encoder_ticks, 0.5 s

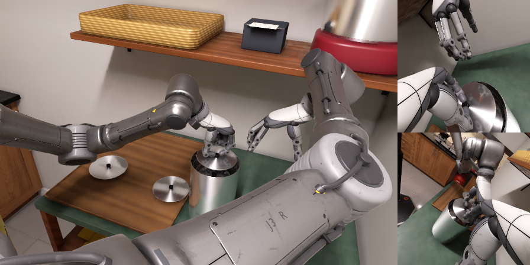R joints 80 22 -49 50 104 -92 -74, 728 -25 299, 0 0 -100, -45 89 0, 104, tips 9 -10 133, 25 113 135, 6 113 135, -12 113 131. L joints 38 26 -31 111 29 -90 31, 661 116 237, 0 0 -100, -93 36 0, 4, tips 17 -35 122, 20 -61 123, 7 -49 67, -11 -46 60. Torso joints 891. Base. Camera 153 -344 733, 58 62 -52, 75 -66 5
2953,2296,1490,2612,3236,997,1204,104,9,-10,133,25,113,135,6,113,135,-12,113,131,2485,2345,1690,3314,2380,1019,2399,4,17,-35,122,20,-61,123,7,-49,67,-11,-46,60,891,0,0,2048

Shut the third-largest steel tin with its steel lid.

2953,2296,1490,2613,3236,997,1204,103,9,-10,133,25,112,135,7,114,135,-12,114,131,2458,2345,1681,3315,2351,1057,2394,0,18,-48,118,22,-48,116,7,-48,68,-11,-46,60,892,0,0,2048
